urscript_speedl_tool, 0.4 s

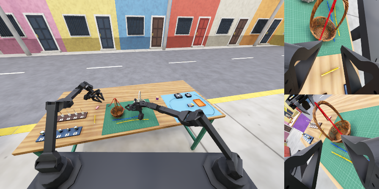R -125 563 608, -83 43 35, 52 40 75, 42. L -368 548 675, 68 69 -25, -14 -22 -97, 42. Camera 1523, 0 58 82, 100 0 0

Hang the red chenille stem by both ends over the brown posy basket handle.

speedl(in_tool([0.010, -0.127, -0.058, -0.04, -0.13, -0.19]), a=5) # right
rq_move(91) # right
speedl(in_tool([0.010, 0.120, -0.063, 0.11, -0.07, 0.16]), a=5) # left
rq_move(93) # left
